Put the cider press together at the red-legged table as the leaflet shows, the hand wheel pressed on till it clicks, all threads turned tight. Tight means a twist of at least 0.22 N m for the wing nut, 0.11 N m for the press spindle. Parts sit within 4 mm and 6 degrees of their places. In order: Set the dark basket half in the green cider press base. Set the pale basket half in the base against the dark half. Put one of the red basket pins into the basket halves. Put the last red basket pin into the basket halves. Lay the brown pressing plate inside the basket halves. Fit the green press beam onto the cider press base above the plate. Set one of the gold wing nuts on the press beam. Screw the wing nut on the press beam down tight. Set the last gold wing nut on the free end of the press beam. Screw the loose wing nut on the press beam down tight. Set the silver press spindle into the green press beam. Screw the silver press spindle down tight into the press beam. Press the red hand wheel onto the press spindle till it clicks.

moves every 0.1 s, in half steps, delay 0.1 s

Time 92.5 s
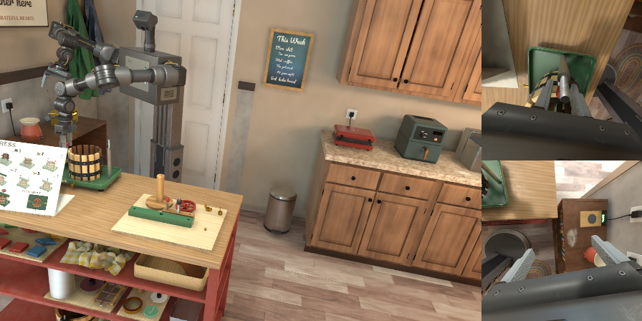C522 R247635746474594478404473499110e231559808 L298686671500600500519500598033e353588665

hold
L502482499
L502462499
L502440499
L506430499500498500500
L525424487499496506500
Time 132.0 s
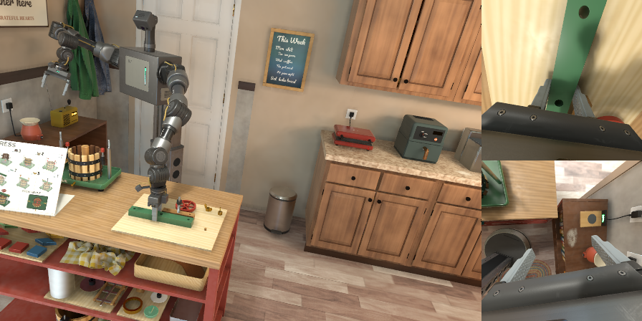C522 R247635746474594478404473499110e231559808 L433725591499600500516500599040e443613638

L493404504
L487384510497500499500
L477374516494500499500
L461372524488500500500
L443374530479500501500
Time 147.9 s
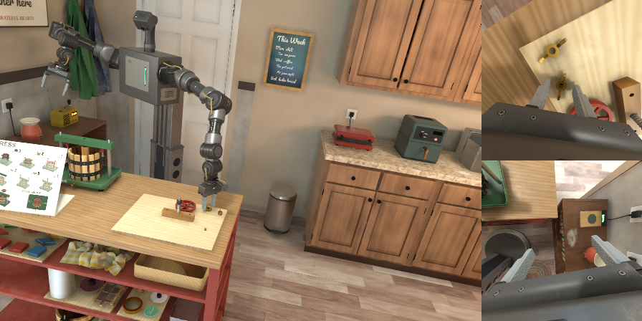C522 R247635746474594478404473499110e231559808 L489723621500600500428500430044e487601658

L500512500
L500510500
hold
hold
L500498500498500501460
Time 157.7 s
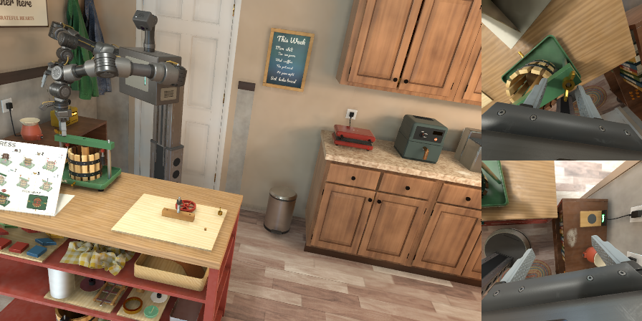C522 R247635746474594478404473499110e231559808 L296668671500600501444499583055e353575666

L524500466
L509500457
L489500452
L471500457
L458500470
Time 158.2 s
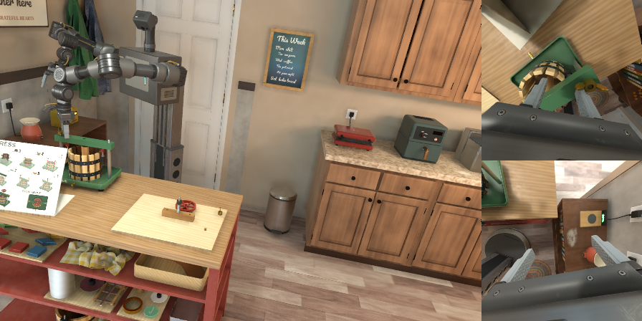C522 R247635746474594478404473499110e231559808 L300668662500600501444499583055e358575661

L451500486
L452500506
L461500524
L475500536
L494500544
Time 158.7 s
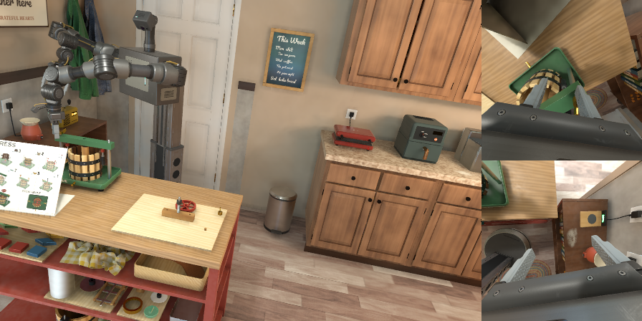C522 R247635746474594478404473499110e231559808 L290668660500600501444499583055e349578671

L512500546
L529500539
L541500529
L550500516500500500500
L549500500
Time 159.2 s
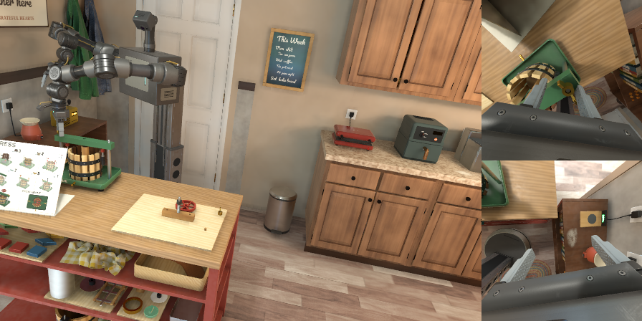C522 R247635746474594478404473499110e231559808 L293668669500600500444500583055e351576667

L541500479
L526500463
L509500454
L489500452
L471500457
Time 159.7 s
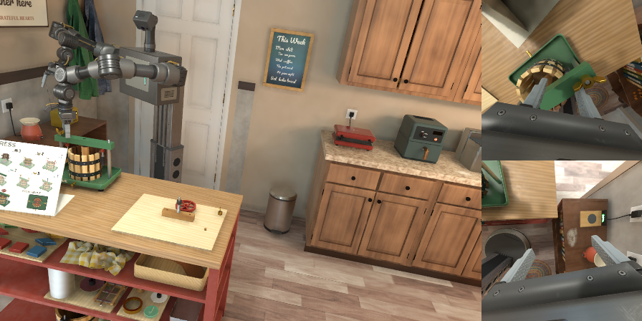C522 R247635746474594478404473499110e231559808 L301668665499600500444499583056e358575660

L458500470
L451500486
L451500504
L459500521
L473500536498500501500
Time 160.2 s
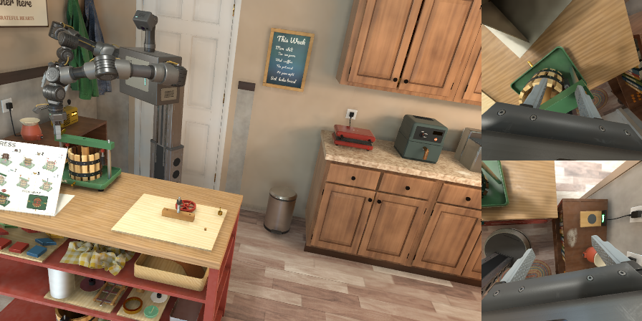C522 R247635746474594478404473499110e231559808 L292668659500600501444499583055e350578669

L493500542
L512502546
L530502540
L542500530e534482460
L550500516e537484458
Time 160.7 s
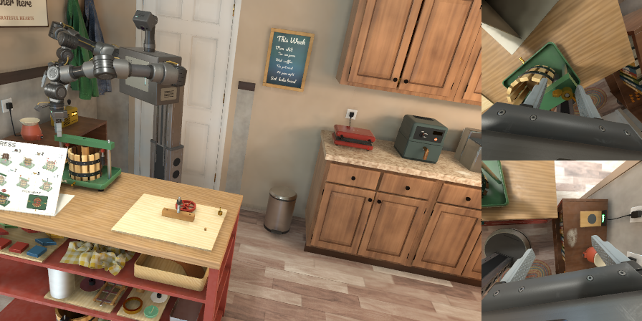C522 R247635746474594478404473499110e231559808 L291669668499600499444500583055e350578669

L551498499e537486461
L542500481
L527500464
L509502454
L491500451
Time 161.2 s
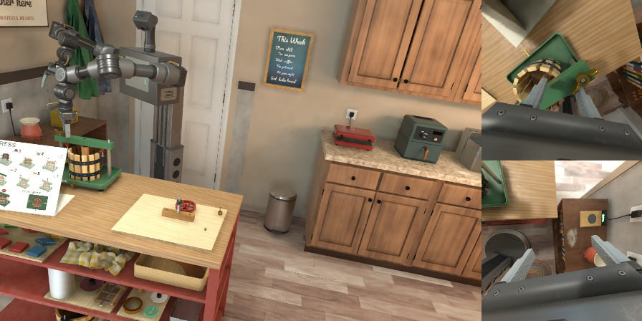C522 R247635746474594478404473499110e231559808 L301668667499600500444500583056e358575661

L473500456
L459500469
L451500486
L450500503
L458500519
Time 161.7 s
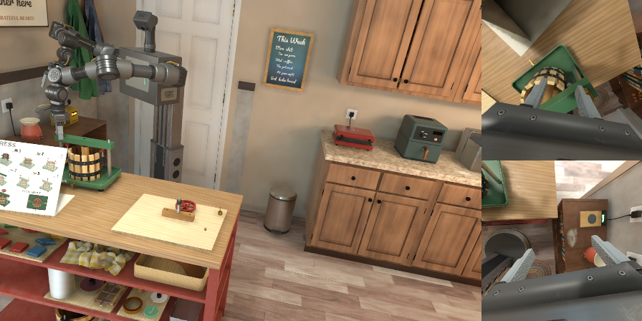C522 R247635746474594478404473499110e231559808 L295669659500600500444500583055e353577666

L473500536
L491500543
L512502546
L528500541
L541500531
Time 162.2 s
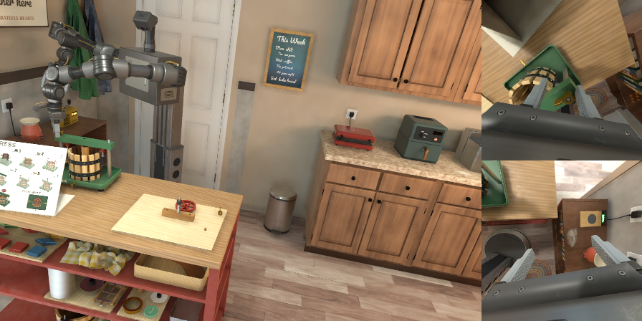C522 R247635746474594478404473499110e231559808 L290669666500600500444500583055e348578671

L548500517
L550500497
L544500480
L530500465
L510500456
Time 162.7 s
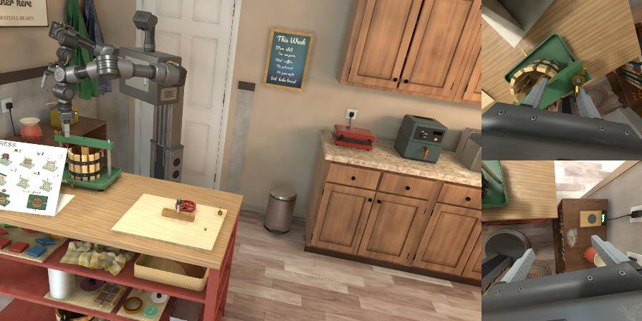C522 R247635746474594478404473499110e231559808 L299669669499600500444500583056e357576662

L491500451
L473500456
L459500469
L450500484
L450500503
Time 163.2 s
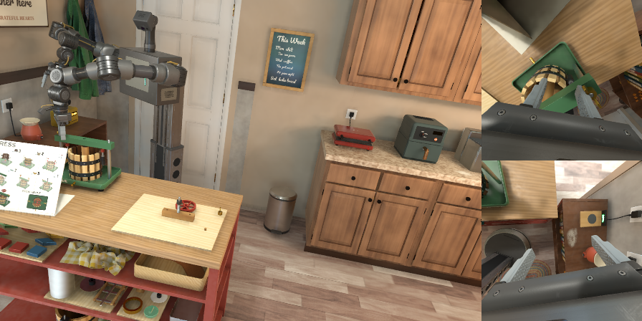C522 R248635746474594478404473499110e231559808 L297669659500600500444500583055e355577663

L459500521
L473502536
L491502543
L510502546
L527500540
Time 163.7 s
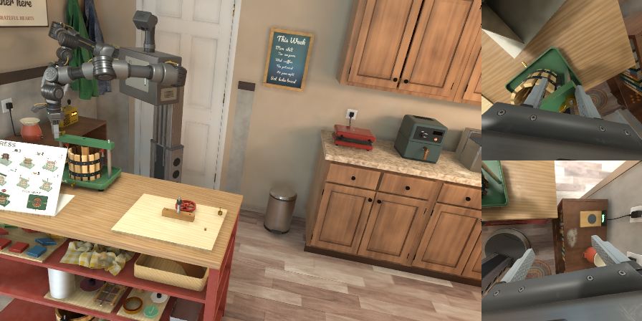C522 R247635746474594478404473499110e231559808 L289669664500600500444500583055e348579672

L541500531
L535500523500496500500
L510498513500484500500
L485498507500474500485
L472500503502470499500
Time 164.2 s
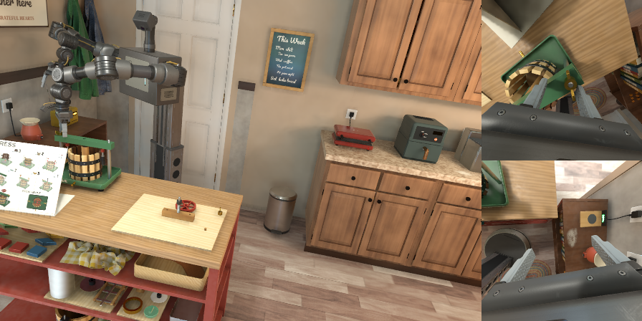C522 R247635746474594478404473499110e231559808 L295669671499600499441500580055e352578666

L473500502502474499500
hold
hold
hold
L504500500498500501460
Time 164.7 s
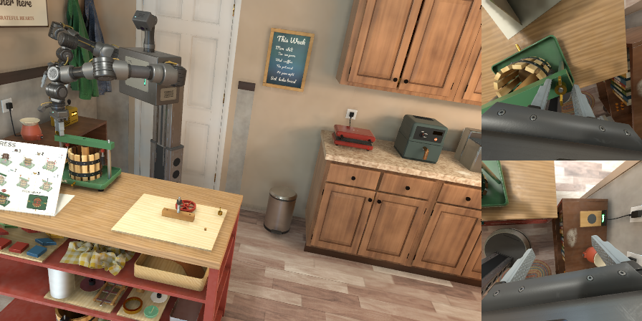C522 R247635746474594478404473499110e231559808 L290669671500600500428500569040e349580670

L500500500
L498500501500500500500
hold
hold
hold
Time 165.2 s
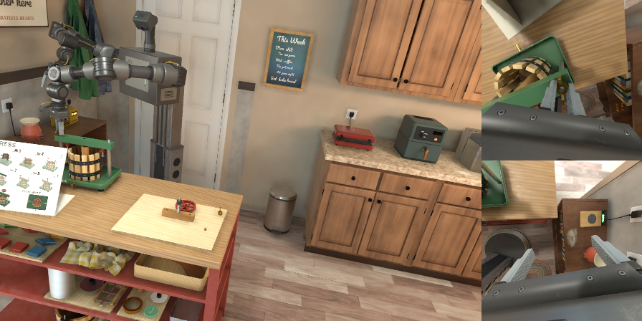C522 R247635746474594478404473499110e231559808 L290669671500600500428500569020e349580670

L500500500500516500500
L500500500500534500500
L500500500500544500500
L500500500500546500500
L501500497500544500500
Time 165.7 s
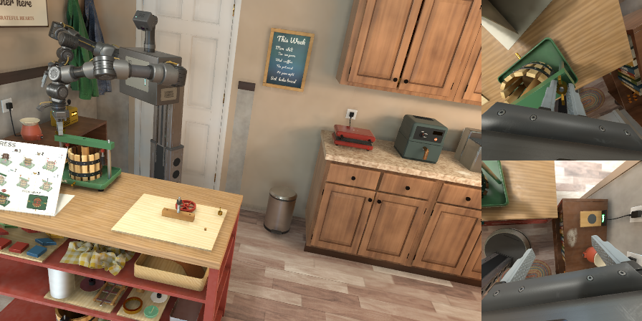C522 R247635746474594478404473499110e231559808 L290669671499600500445500583020e349579670

L501500497500546500500
L501500497500544500500
L501500497500544500500
L501500497500544500500
L501500497498546501500e496478509
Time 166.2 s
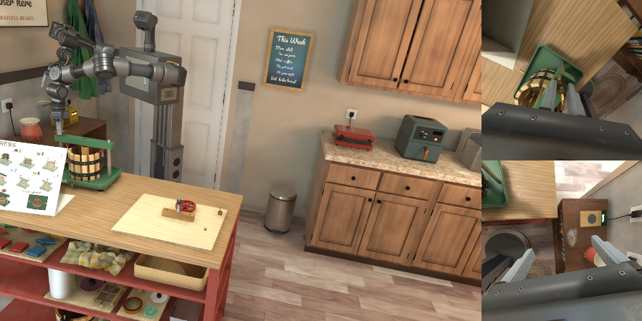C522 R247635746474594478404473499110e231559808 L290669671500600500479500598020e349576671

L501500497498546501500
L501500497498546501500e498492504
L501500497499546498500
L501500497499546498500e500502500
L501500497500546500500
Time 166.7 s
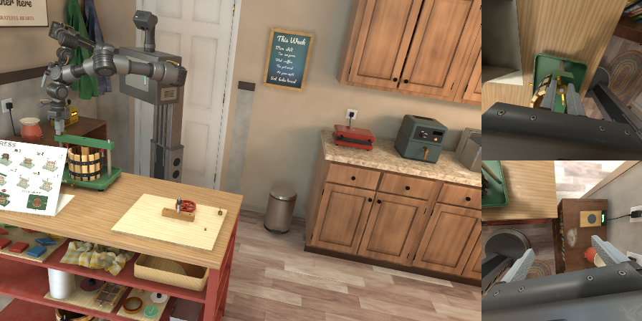C522 R247635746474594478404473499110e231559808 L290669671500600500517500598020e348574672

L502500496500544500500e502504496
L502500496500530500500
L500500496498514501500
hold
hold
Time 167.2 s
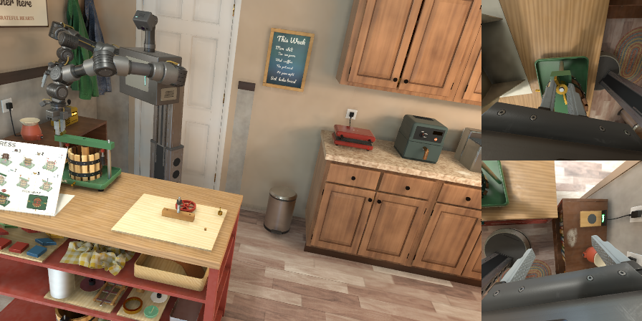C522 R247635746474594478404473499110e231559808 L291669671500600500540500592021e348574672

L500500496500502500523
hold
hold
hold
hold
hold
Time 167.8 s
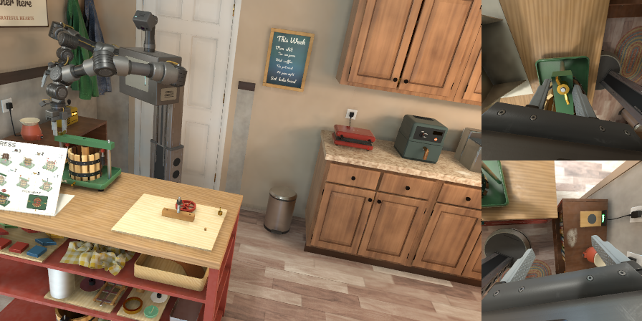C522 R247635746474594478404473499110e231559808 L290669671500600500541500591044e348574672

hold
hold
hold
L500482500
L501462502
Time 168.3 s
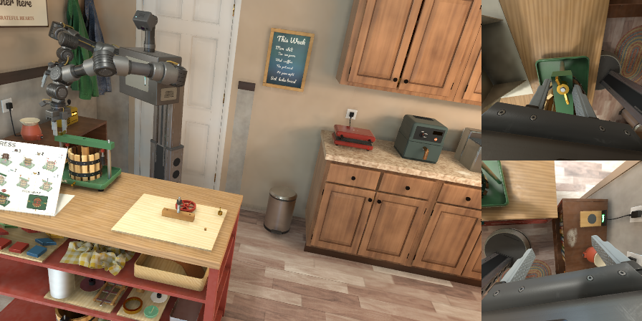C522 R247635746474594478404473499110e231559808 L290669671500600500541500591044e348574672

L503442501
L509432499498498501500
L528426492497496507500
L552430485494492513500
L577452473488486526500e609468399
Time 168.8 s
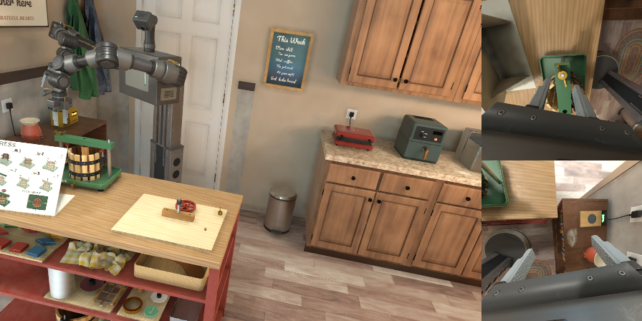C522 R247635746474594478404473499110e231559808 L293654670497600498539503592044e352564670

L594474465483482537500e631492388
L610494460481476538500
L622508462486472530500
L630522467494470518500
L633530467501468506500
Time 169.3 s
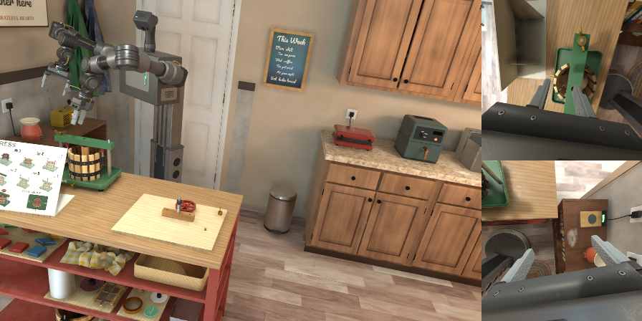C522 R248635745474594478404473499110e231559808 L319650662473595482517523596044e382560647

L636534465504464500500e596514462
L637536462505462497500
L638536461503460498500
L639536463503460498500
L638534464503458498500
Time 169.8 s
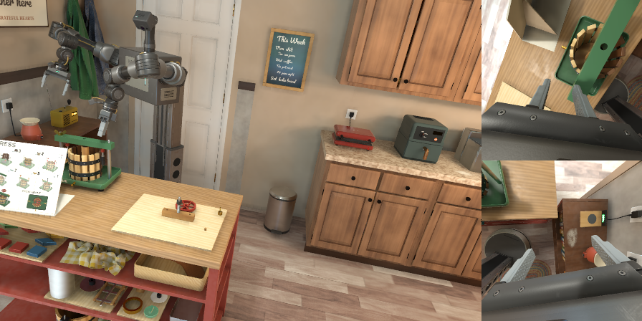C522 R247635746474594478404473499110e231559808 L352659653478595477487520597044e407565637

L638534464503456498500e615526488
L638534464503454501500e623524497
L638534464502454499500
L638534464502454499500
L639534463500454500500
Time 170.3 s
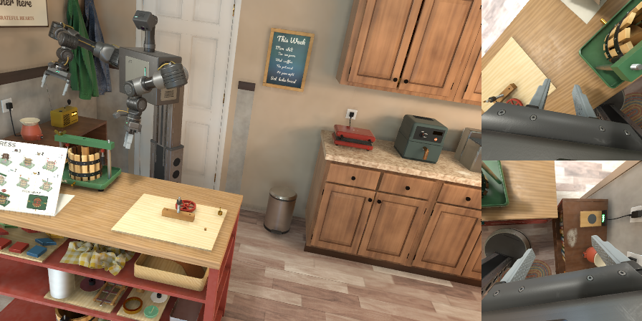C522 R247635746474594478404473499110e231559808 L385667644487595473452518586044e437571635

L640534465500452500500
L639534466500452500500
L639534466500454500500
L636534465498454501500
L639534466497454499500
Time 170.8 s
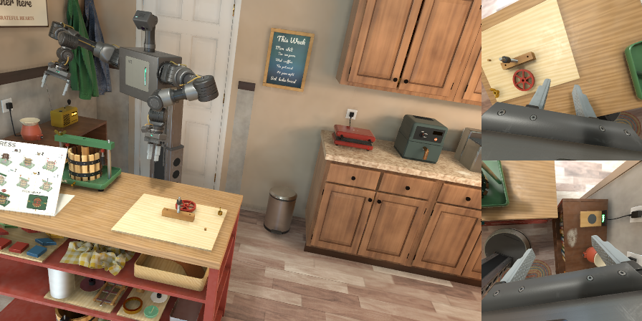C522 R247635746474594478404473499110e231559808 L419675636498596471422517561044e471582645

L639534466497456499500
L639532466497458499500
L638532464496458500500
L638532464496460500500
L636534465496462500500
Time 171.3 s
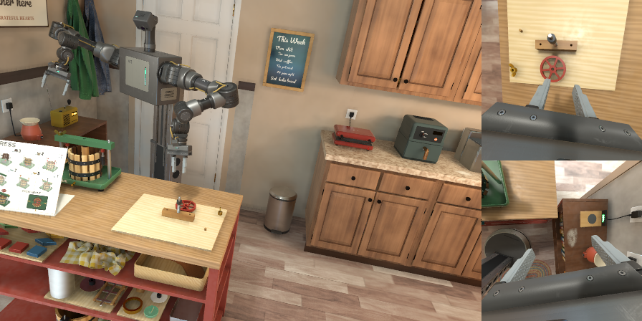C522 R247635746474594478404473499110e231559808 L453684627509595470406517528044e497591666

L634534466497466502500
L634538466502466503500
L628544470515470509500
L621552475532474518500
L607558479535478523500
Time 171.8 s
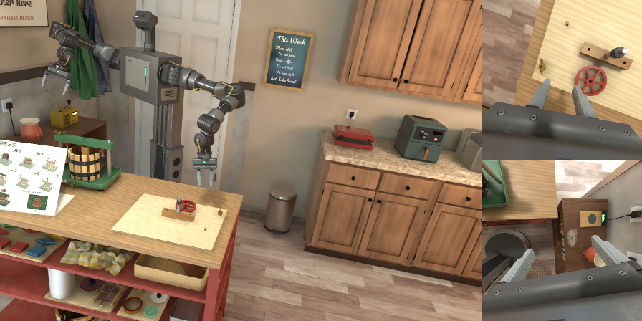C522 R247635746474594478404473499110e231559808 L486694620512597479401513501044e505594679

L592562478533482522500
L569564483520488513500
Re498500501 L546562488510492505500e443524439
L524554497
L513548502
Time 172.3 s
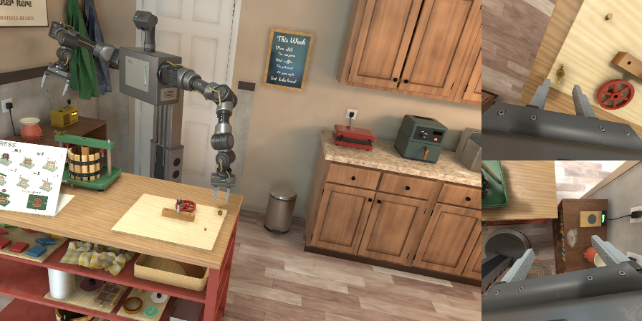C522 R247635745474594478404473499110e231559808 L504708616500600500400500491044e493594663

L505536504
L500518500498500501500
hold
L500504500
L500500500
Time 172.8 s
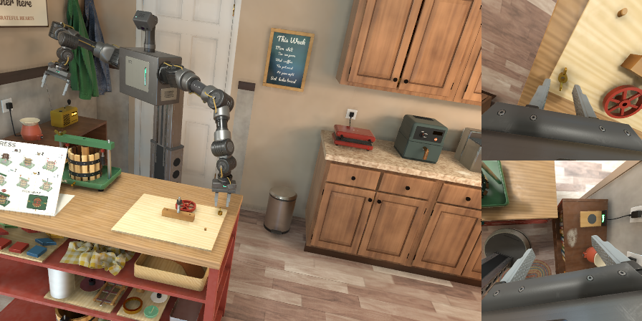C522 R247635746474594478404473499110e231559808 L505715616500600500400500490044e489599659

hold
hold
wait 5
L500502500
L499506498
L497510499
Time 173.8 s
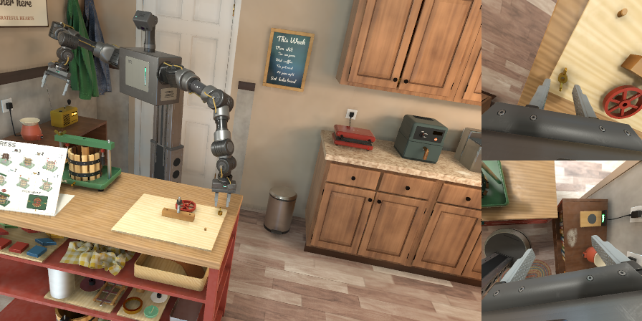C522 R247635746474594478404473499110e231559808 L505715616500600499400500490044e489599659

L497512499
L499514498
L501512497
L499512498
L500512500502502499500
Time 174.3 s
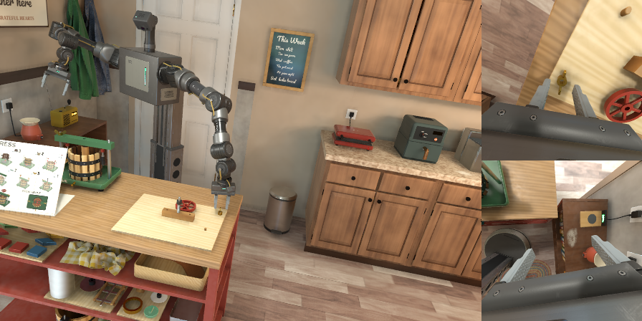C522 R247635746474594478404473499110e231559808 L504718616500600500400500490044e487601658

L498512501
L500512500
L500512500
L500512500
L500512500
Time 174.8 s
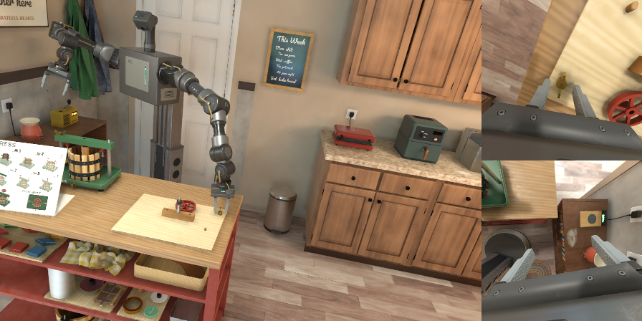C522 R247635746474594478404473499110e231559808 L504721616500600500400500491044e485604657

L500512500
L500512500
L500514500
L500512500
hold
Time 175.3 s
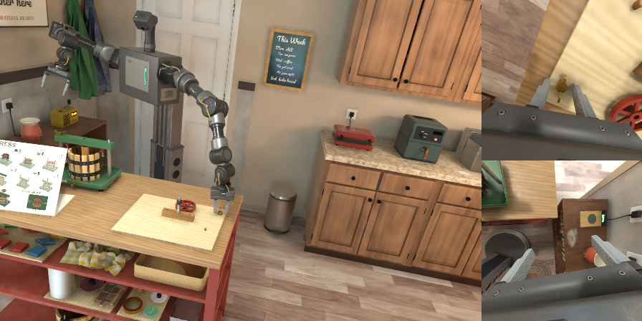C522 R247635746474594478404473499110e231559808 L504724615500600500400500491044e483607656

hold
L500500500498500501460
L500500500500500500460
L500500500500500500460
L497500499500500500472
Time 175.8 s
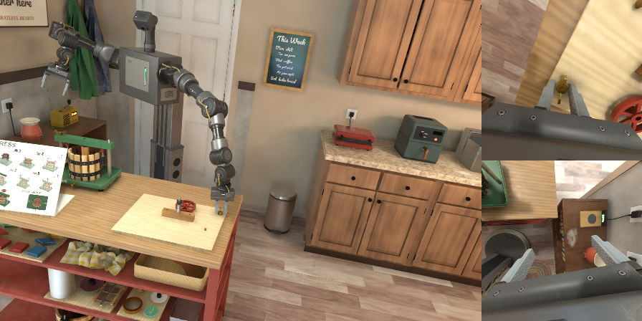C522 R247635746474594478404473499110e231559808 L504725616500600500400500491022e483608656

hold
hold
L500500500
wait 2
L500480500
L499458498
L489434502
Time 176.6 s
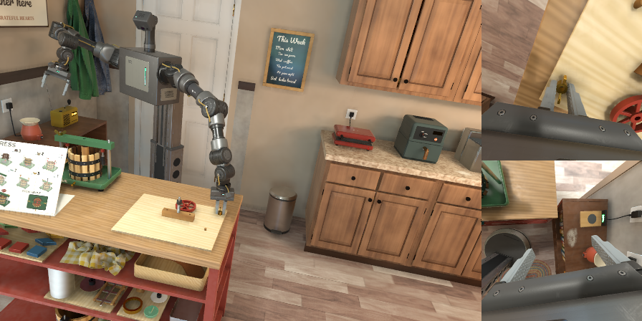C522 R247635746474594478404473499110e231559808 L504724615500600500400500491021e484607656

L473420502496504498500
L447412505489508493500
L422410503479514485500
L398414502466520479500
L384420499460524478500
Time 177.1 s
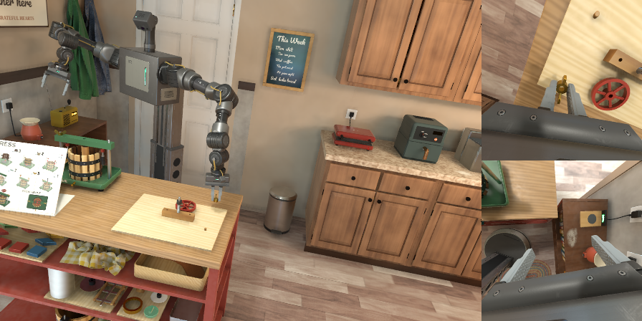C522 R247635746474594478404473499110e231559808 L495705616505600492400505495021e496593666

L373428503469528484500
L363436507483532492500
L360446514495534496500
L359452519502536499500
L357450523503540498500
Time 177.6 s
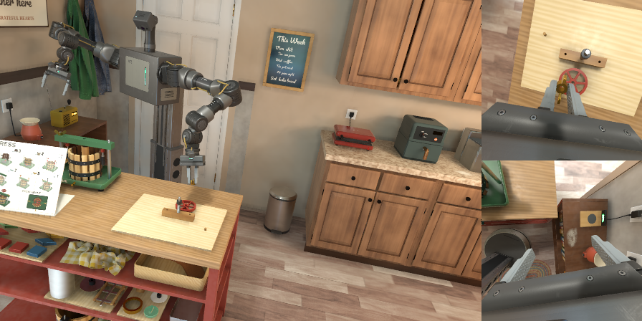C522 R247635746474594478404473499110e231559808 L465688617511594469403517517021e499590670

L360450528503542498500
L360450532503542498500
L362450539503544498500
L361450541503544498500
L362452548503544498500e400482426
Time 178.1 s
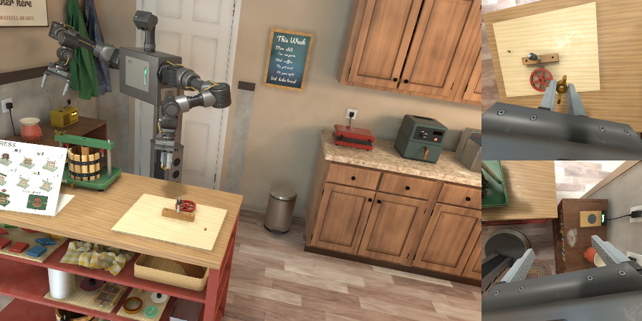C522 R247635746474594478404473499110e231559808 L431676624502595468415518549021e486591655

Re500500500 L365452551503544498500e385454428
L367448554502544499500e370428435
L370448559502542499500e363412446
L373448565503540501500e357396464
L375450568504538500500e358406475
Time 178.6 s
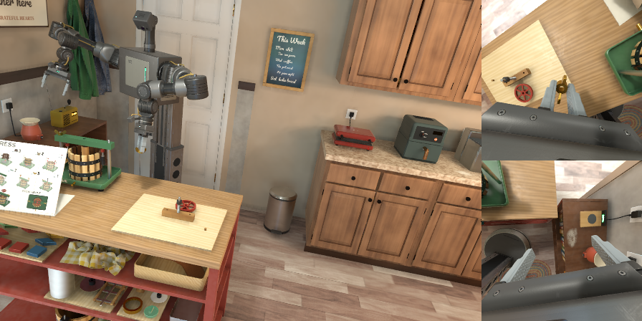C522 R247635746474594478404473499110e231559808 L398664636492595470439519577021e458579639

L379452570507536500500e364430490
L383458573519532493500e370448498
L393464574528528485500e379456506
L404472569534522479500e385466512
L415482564530518479500e392478515
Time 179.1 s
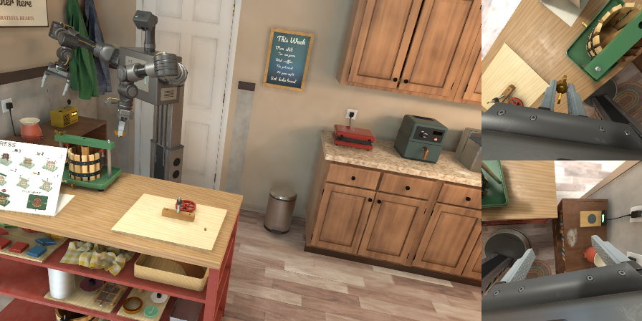C522 R247635746474594478404473499110e231559808 L370653653490598484464512593021e424561636

L432498549519514486500
L451516535511510491500
L474526519
L493528507
L501522502
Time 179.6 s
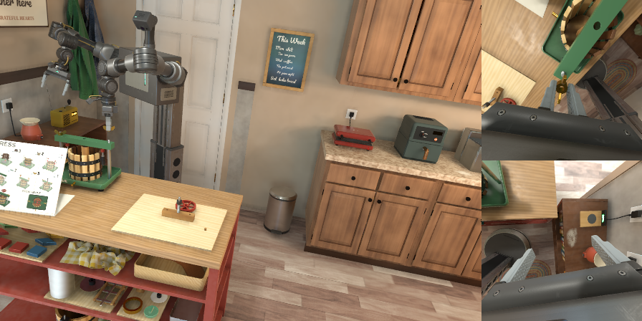C522 R247635746474594478404473499110e231559808 L354653664501600500475500597021e404560639

L502514499
hold
L500502500
hold
hold
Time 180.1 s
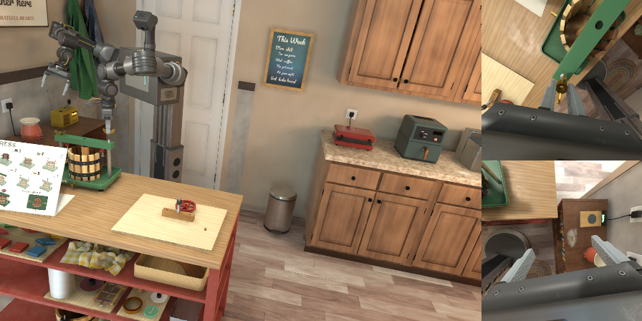C522 R247635746474594478404473499110e231559808 L354656664500600500475500597021e403563638

hold
hold
hold
hold
hold
hold
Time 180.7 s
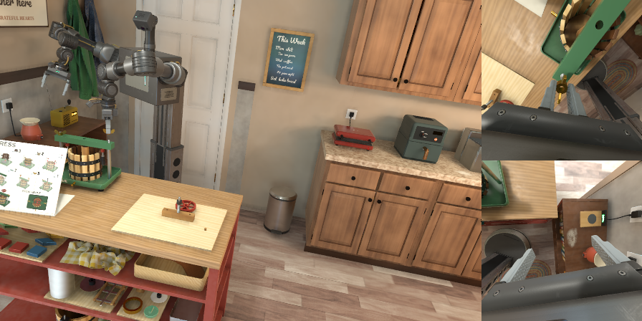C522 R247635746474594478404473499110e231559808 L354656664500600500475500597021e403563638

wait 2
L501502502
L499506503500502500500
L498510504
L498512501500502500500
L500512500
L500512500501502502500
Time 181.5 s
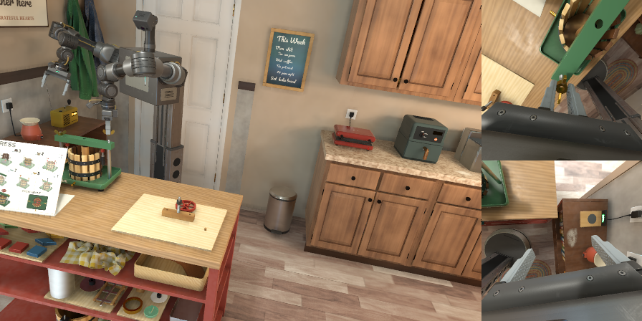C522 R247635746474594478404473499110e231559808 L354658664500600500476500597021e402564638

L501512502
L501512502
L501512502
L500512500
L500512500
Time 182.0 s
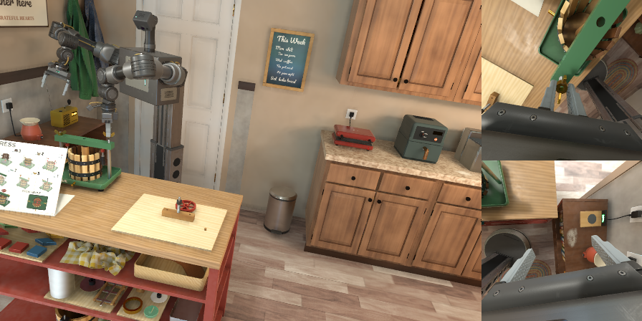C522 R247635746474594478404473499110e231559808 L354661665500600500477500597021e402567637

L500512500
L500512500
L500512500
L500512500
L500512500
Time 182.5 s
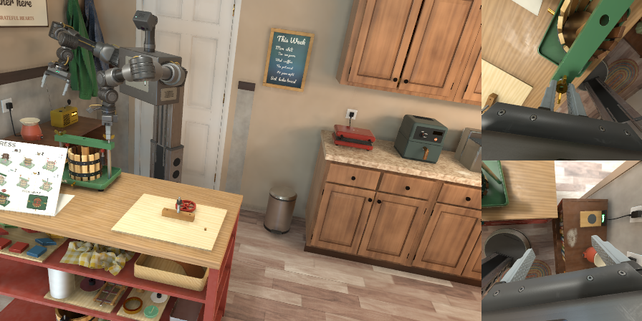C522 R247635746474594478404473499110e231559808 L354664664500600500477500597021e402569637

L498512501
L498512501
L501510502
hold
L498500501500500500500
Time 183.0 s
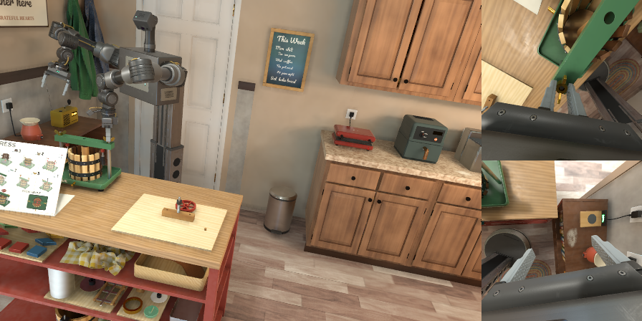C522 R247635746474594478404473499110e231559808 L354667664500600500477500597021e401571637

hold
hold
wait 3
L499500503500500500534
hold
hold
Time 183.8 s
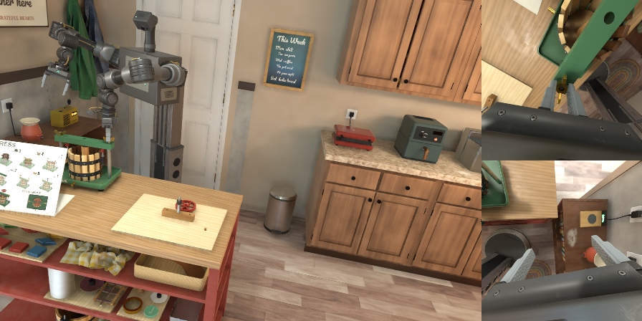C522 R247635746474594478404473499110e231559808 L354667664500600500477500597021e401571637

hold
hold
hold
L507500496
L527500486
